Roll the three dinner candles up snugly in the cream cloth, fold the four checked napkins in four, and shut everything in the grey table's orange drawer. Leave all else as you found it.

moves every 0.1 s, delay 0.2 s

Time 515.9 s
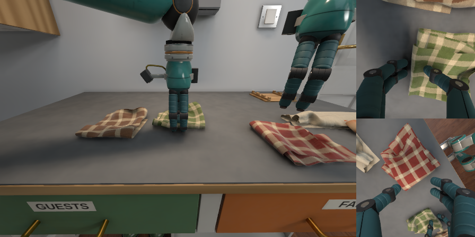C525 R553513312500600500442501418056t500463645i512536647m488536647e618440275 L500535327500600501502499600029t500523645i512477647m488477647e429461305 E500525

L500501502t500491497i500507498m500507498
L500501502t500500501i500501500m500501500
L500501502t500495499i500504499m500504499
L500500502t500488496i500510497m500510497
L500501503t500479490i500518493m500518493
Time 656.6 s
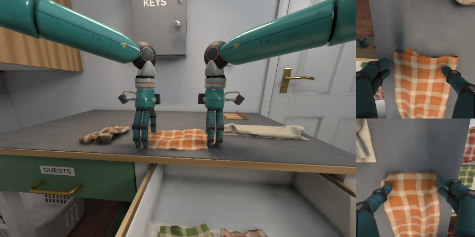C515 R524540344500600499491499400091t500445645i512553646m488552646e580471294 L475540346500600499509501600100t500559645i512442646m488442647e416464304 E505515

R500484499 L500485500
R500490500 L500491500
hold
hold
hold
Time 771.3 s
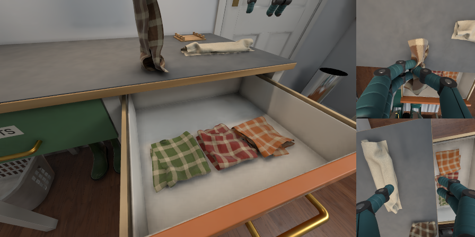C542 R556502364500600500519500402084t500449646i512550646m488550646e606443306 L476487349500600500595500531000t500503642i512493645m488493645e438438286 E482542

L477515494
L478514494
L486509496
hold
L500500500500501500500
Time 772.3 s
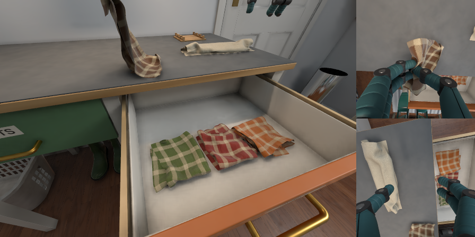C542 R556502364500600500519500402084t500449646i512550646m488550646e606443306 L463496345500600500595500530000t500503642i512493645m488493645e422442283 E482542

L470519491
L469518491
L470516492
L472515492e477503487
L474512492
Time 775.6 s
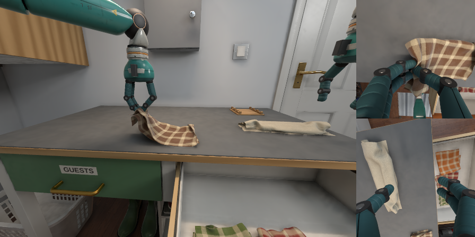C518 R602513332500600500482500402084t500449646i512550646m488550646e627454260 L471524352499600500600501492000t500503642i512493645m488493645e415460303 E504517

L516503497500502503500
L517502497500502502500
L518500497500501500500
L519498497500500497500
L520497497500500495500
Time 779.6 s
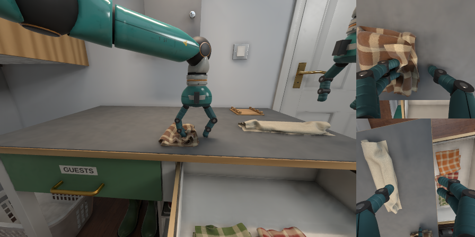C518 R602513332500600500482500402084t500449646i512550646m488550646e626454260 L514542346502600500599498489054t500533645i512462646m488462646e450472307 E504517

L500487500i500504501m500503501
L500482500i500506500m500506500
L500478500m500506500
L500478500
L498480501i500502500
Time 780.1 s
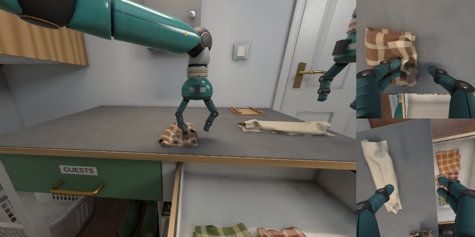C518 R602513332500600500482500402084t500449646i512550646m488550646e626454260 L514537346502600500599498489052t500533645i512464647m488464647e450469307 E504517

L495484501
L494486501
L494487501
L497492500
hold
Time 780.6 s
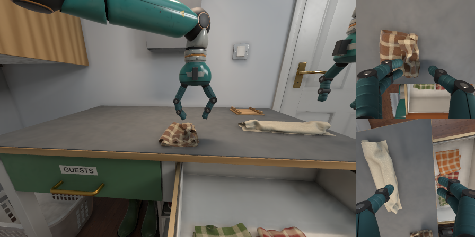C518 R602513332500600500481500402084t500449646i512550646m488550646e627454260 L512526346502600500599498489048t500533645i512468647m488467647e448464307 E504517

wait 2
L495501501t500492500i500509500m500509500
L489503502t500488500i500512500m500512500
L484504503500501500500t500488500i500512500m500513500
L482504503t500498500i500501500m500502500
L480504504500501500500t500493498i500506498m500506498
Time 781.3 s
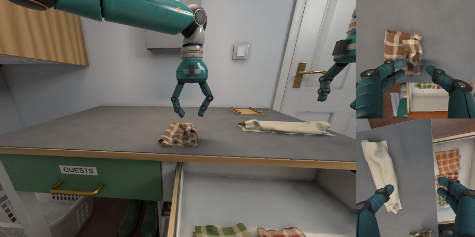C518 R602513332500600500482500402084t500449646i512550646m488550646e626454260 L510525346502600500599498489036t500527645i512474647m488474647e445463307 E504517

L480505504500502500500t500497500i500504500m500504500
L482505504t500494499i500505499m500505499
L484506504t500487495i500511496m500511496e487500499
L488507503500501500500t500499500i500501500m500502500e490499499
L492507501t500494498i500506499m500506499
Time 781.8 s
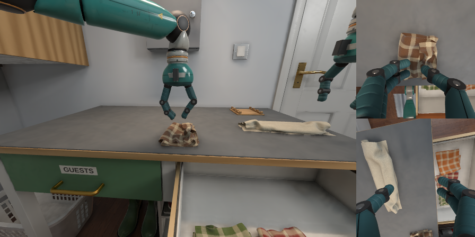C518 R602513332500600500482500402084t500449646i512550646m488550646e626454260 L500528348502600500599498486019t500518645i512482646m488483646e436464307 E504517

L496508500t500506503i500495502m500495502
L499512500i500497501m500497501
L500515500
L500516500i500499501
L500515500
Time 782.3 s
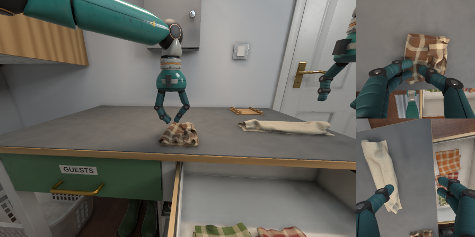C518 R602513332500600500481500402084t500449646i512550646m488550646e627454260 L496532349502600500599498485013t500515644i512485646m488486646e433465307 E504517

L500514500
L500512500
L501510500
L501507500
L500505501t500503500i500497500m500497500
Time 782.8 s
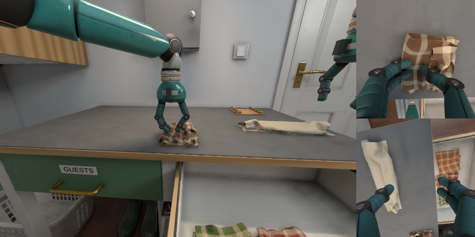C518 R602513332500600500481500402084t500449646i512550646m488550646e627454260 L495540349502600500599498485016t500517645i512484647m488485646e433469307 E504517

L501503500
L502502500t500504500i500494500m500495500
L502501500t500504500i500493501m500494501
L502501500t500505500i500491501m500492501
L503501499t500505500i500490501m500491501
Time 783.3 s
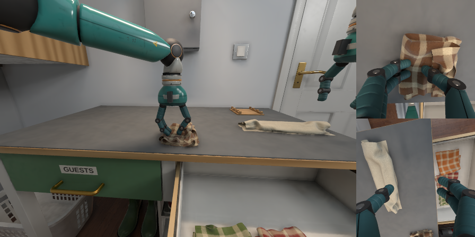C518 R602513332500600500481500402084t500449646i512550646m488550646e627454260 L496542349502600500599498485019t500519645i512483646m488483646e434471307 E504517

L503501499t500504500i500490501m500491501
L502502500t500504500i500490500m500490500
L502502500t500505500i500490500m500490500
L503502499i500490500m500490500
L503501499t500506500i500489500m500490500
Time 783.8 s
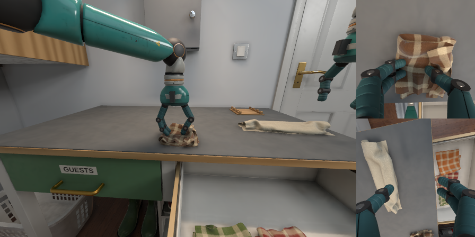C518 R602513332500600500482500402084t500449646i512550646m488550646e626454260 L498542349502600500599498485036t500526645i512473646m488473646e436471307 E504517

L502501500
L502501500t500506500i500491500m500491500
L502501500t500505500m500493501
L503501500t500508501i500493501m500493501
L503501500
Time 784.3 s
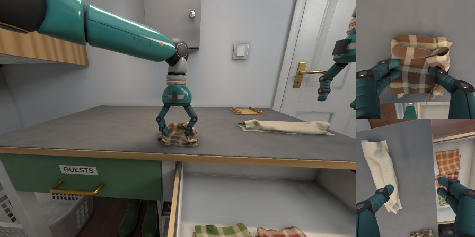C518 R602513332500600500482500402084t500449646i512550646m488550646e626454260 L500542349502600500599498485053t500533645i512462646m488463646e437471308 E504517

L503501499t500509500i500494500m500493500
L503502499500500500500m500495500
L503502499t500509499i500494500m500493500
L503501499
L503501500t500508499i500495500m500493500
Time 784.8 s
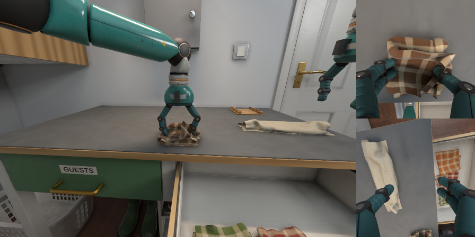C518 R602513332500600500482500402084t500449646i512550646m488550646e626454260 L501542348502600500599498485072t500543646i512454646m488455646e439471308 E504517

L503501500t500502500m500495500
L503501500500500500500t500501501i500495500m500493500
L503501500m500495500
L503501499t500502501i500495500m500493500
L503501499m500495500
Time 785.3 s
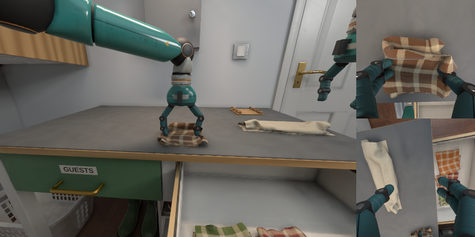C518 R602513332500600500481500402084t500449646i512550646m488550646e626454260 L503542348501600500599499485085t500551645i512448646m488449646e441471308 E504517

L503501500t500506500i500495500m500493500
L503501500
L503501499t500508499i500495499m500494499
L502501500t500505499m500495499
L503501500t500505500i500498500m500494499
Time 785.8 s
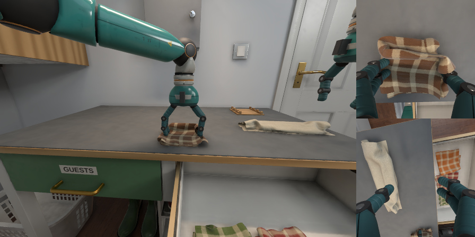C518 R602513332500600500481500402084t500449646i512550646m488550646e627454260 L505542348501600500599499485096t500555646i512442647m488442647e442471308 E504517

L503500500t500502500
L503499500500500500500
L502495500i500501501m500501501
L501490499m500504501
L500486500i500501500
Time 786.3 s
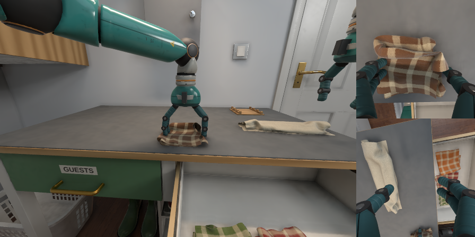C518 R602513332500600500482500402084t500449646i512550646m488550646e627454260 L506542348501600500599499485107t500561645i512439646m488436646e444471308 E504517

L499483500
L494478500
L489474500m500501500
L486474500
L486478500
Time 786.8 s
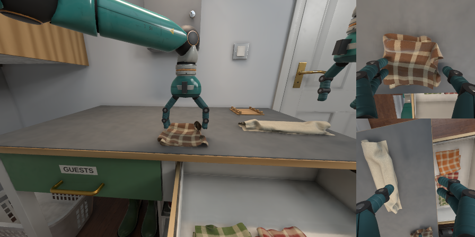C518 R602513332500600500482500402084t500449646i512550646m488550646e626454260 L506534348501600500599499485105t500561645i512440646m488439647e442467308 E504517

L491486500
hold
hold
hold
L501502502t500496500i500505500m500504500
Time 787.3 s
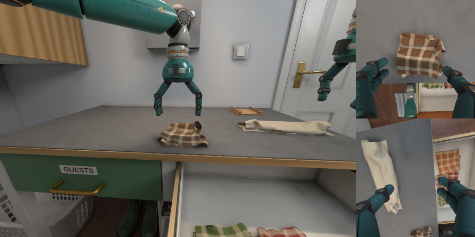C518 R602513332500600500481500402084t500449646i512550646m488550646e627454260 L500525348501600500599499485104t500561645i512440646m488440647e437462307 E504517

L502503504500499500500t500488500i500513500m500512500
L503504505i500513500m500512500
L504504506500499500500t500492500i500513500m500512500
L504504506t500495500i500512500m500512500
L504504506500499500500t500496500i500512500m500512500
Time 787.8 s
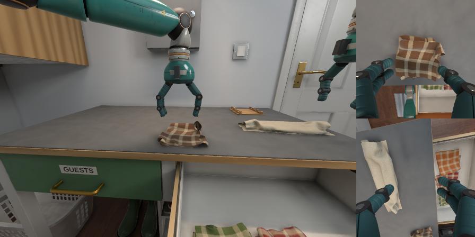C518 R602513332500600500481500402084t500449646i512550646m488550646e627454260 L501526349501600500599499486083t500551645i512452646m488450647e438462307 E504517

L504504507500499500500t500494500i500512500m500512500
L504505507500499500500t500492500i500512500m500512500
L504506506t500491500i500505500m500511500
L504506505500499499500t500488500i500505500m500505500
L502506505t500488500i500504500m500504500
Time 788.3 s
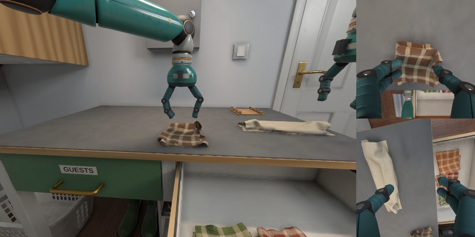C518 R602513332500600500482500402084t500449646i512550646m488550646e627454260 L503528353501600500599499488057t500542645i512469647m488468647e443464308 E504517

L501507504t500498500i500503500m500503500
L501509502t500491498i500510498m500510498
L501510502t500498500i500501500m500501500
L500512502t500489498i500506499m500506499
L500514501t500499501i500497501m500496501
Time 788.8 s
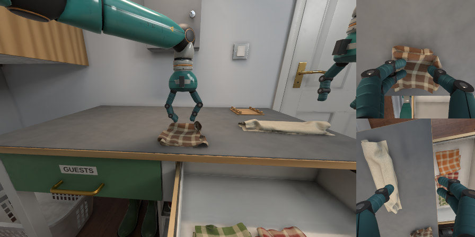C518 R602513332500600500482500402084t500449646i512550646m488550646e627454260 L505532355502600500599498489036t500529645i512476646m488477646e446467307 E504517

L500514501i500497501
L500512501t500503501
L500511500
L500509500
L500507500
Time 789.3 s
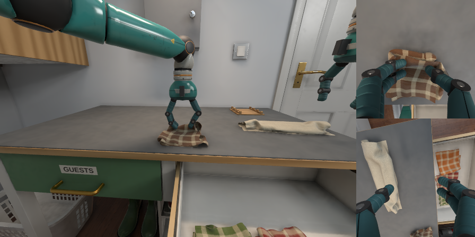C518 R602513332500600500482500402084t500449646i512550646m488550646e627454260 L505539355502600500599498489036t500527645i512474647m488474647e447471307 E504517

L500506500t500503500i500497500m500497500
L501504500t500504500i500496500
L502502500500500501500t500505500i500495500m500496500
L503502500t500507500i500493500m500494500
L504502499t500507500i500493500m500494500
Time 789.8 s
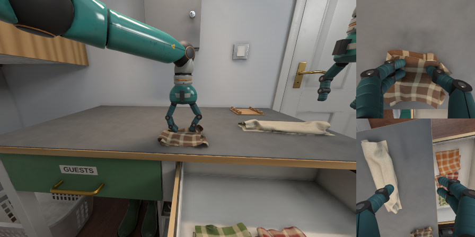C518 R602513332500600500481500402084t500449646i512550646m488550646e627454260 L505542355502600500599498489040t500529645i512473646m488472646e448472307 E504517

L504501499t500509500i500490500m500492500
L503501500t500509500i500491500m500492500
L503501500t500509500i500490500m500490500
L502501500i500489500m500489500
L502501500t500502500i500490500m500490500
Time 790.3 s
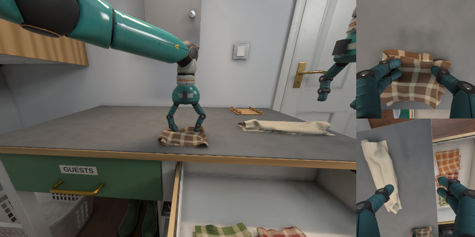C518 R602513332500600500481500402084t500449646i512550646m488550646e626454260 L507542355501600500599499488059t500540645i512463646m488464646e450472307 E504517

L503501500t500502501i500489500m500489500
L503501500
L503501499t500504500i500491500m500491500
L502501499i500494500
L502501500t500505500i500493500m500493500
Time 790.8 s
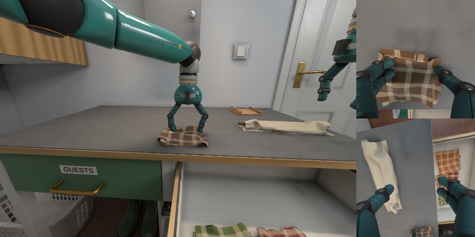C518 R602513332500600500482500402084t500449646i512550646m488550646e626454260 L509542355501600500599499489076t500545646i512451646m488452646e452473307 E504517

L503501500i500496500
L503501500t500505500i500494500m500494500
L503501500i500496500m500496500
L503501500500500500500t500505500i500495500m500495500
L503501500t500504500
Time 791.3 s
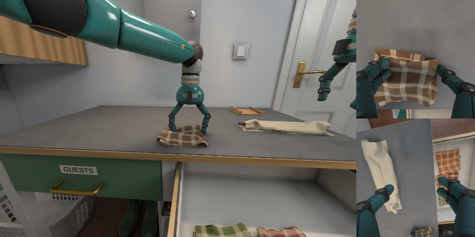C518 R602513332500600500482500402084t500449646i512550646m488550646e626454260 L510542355501600500599499489090t500551646i512444646m488444646e453473307 E504517

L503500500i500498500m500498500
L501495500i500500499m500501500
L500490500i500502500m500502500
L500486500i500504500m500504500
L500484499t500498500i500505501m500505501
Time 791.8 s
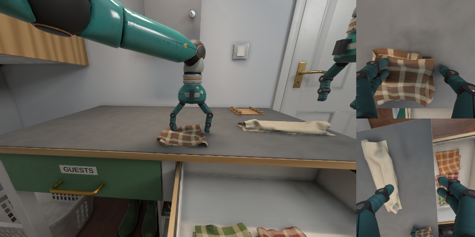C518 R602513332500600500482500402084t500449646i512550646m488550646e626454260 L511541355501600500599499489097t500555646i512441646m488441646e455472306 E504517

L497483499t500491500i500513501m500512501
L492484498t500491500i500513500m500513500
L486485496t500493500i500512500m500511500
L482486494t500495500i500511500m500511500
L481488494t500496500i500505500m500505500
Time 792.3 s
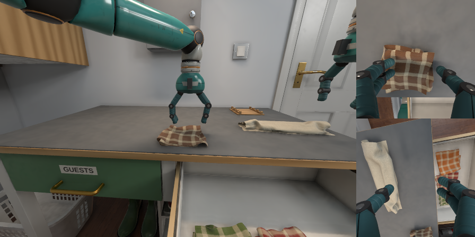C518 R602513332500600500482500402084t500449646i512550646m488550646e626454260 L509532354501600500599499489076t500548646i512454647m488454647e452468307 E504517

L482491495t500494500i500505500m500505500
L483495495t500503500i500501500m500501500
L484498495t500496499i500507499m500508499
L484500496500500501500t500497500i500501500m500502500
L485500496t500495500
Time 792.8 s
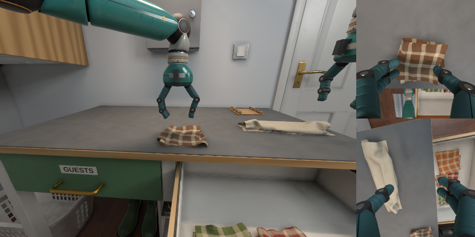C518 R602513332500600500481500402084t500449646i512550646m488550646e627454260 L499527351501600500599499489065t500544646i512462647m488461647e439464308 E504517

L487500497t500495500i500502500m500502500
L491500498t500498500i500499500m500499500
L495500498
hold
L500500500
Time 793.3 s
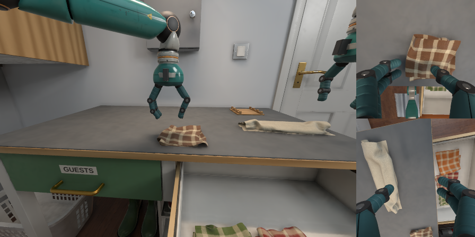C518 R602513332500600500481500402084t500449646i512550646m488550646e627454260 L493527349500600500599500489056t500538645i512465646m488465647e431463307 E504517

hold
L500501500t500499500i500501500m500501500
L500507500
L500514500500501501500
L500518500500502501500
L500518500
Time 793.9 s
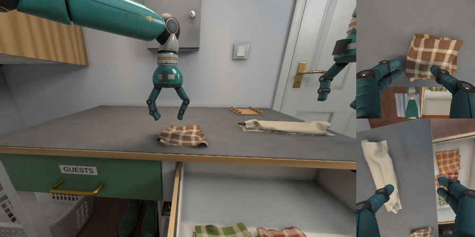C518 R602513332500600500481500402084t500449646i512550646m488550646e627454260 L492528349500600500599500489056t500537645i512464646m488464647e431464307 E504517

L500518499
L500516500
L500513500
L500511500
L500508500
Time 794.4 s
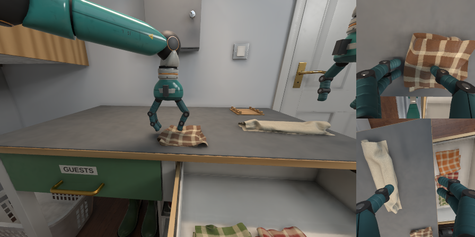C518 R602513332500600500482500402084t500449646i512550646m488550646e627454260 L492539349499600500599501487056t500537645i512464647m488464647e432469307 E504517

L500506500
L500505500
L500504500
L501502500t500496500i500503500m500503500
L502502500t500497500
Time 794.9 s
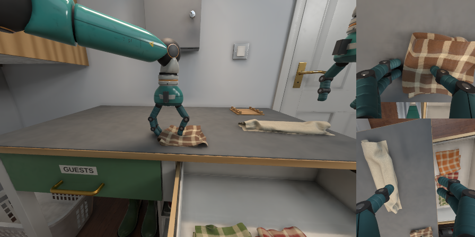C518 R602513332500600500482500402084t500449646i512550646m488550646e627454260 L493542349499600500599501487055t500537645i512464647m488464647e432471307 E504517

L502502500t500495500i500504500m500504500
L502502500t500488498i500509499m500510499
L502502500t500480495i500516497m500516497
L502502499t500476493i500518495m500518495
L502501499t500484496i500514497m500513497
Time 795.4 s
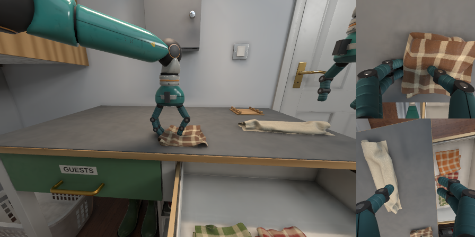C518 R602513332500600500481500402084t500449646i512550646m488550646e626454260 L494542349500600500599500487040t500528644i512471646m488472646e433471307 E504517

L502500500t500494499i500507499
L503500500t500503502i500500501m500500501
L503500500t500510505i500494503m500494503
L502500500t500514505i500490503m500491503
L502500500t500510504i500494503m500494503
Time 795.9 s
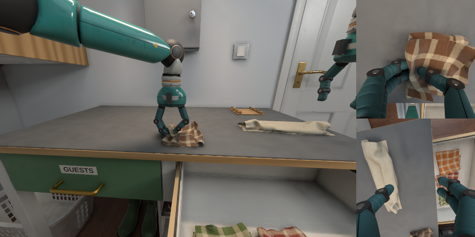C518 R602513332500600500482500402084t500449646i512550646m488550646e627454260 L495543349499600500599501487009t500512641i512486643m488485643e434471307 E504517

L503501499t500509503m500497501
L503501499t500504503i500502501m500501501
L503502499t500500501i500502499m500503499
L503502499i500504500m500503500
L503502499t500496499i500506499m500505499
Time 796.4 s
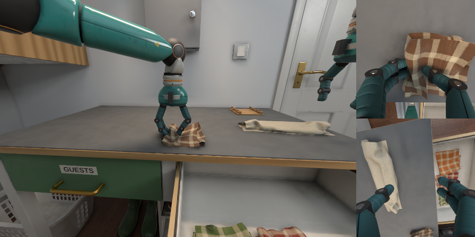C518 R602513332500600500481500402084t500449646i512550646m488550646e627454260 L496542349499600500599501487023t500519645i512479647m488479647e435471307 E504517

L503502499t500489496i500511497m500511497
L503502499t500481492i500517494m500517494
L503501500t500481491i500517493m500517493
L503500500t500486494i500514495m500514495
L503500499t500488495i500513495
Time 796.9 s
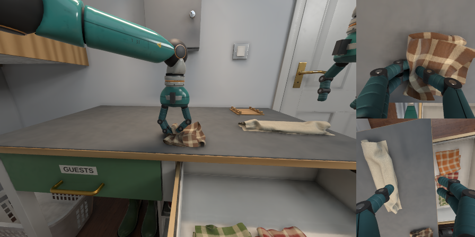C518 R602513332500600500482500402084t500449646i512550646m488550646e627454260 L497543348499600500599501487000t500506640i512490644m488490643e436471307 E504517

Li500514494
L503501500t500487494i500515494m500513495
Lt500487493
L502501499i500516493m500514494
Lt500486493
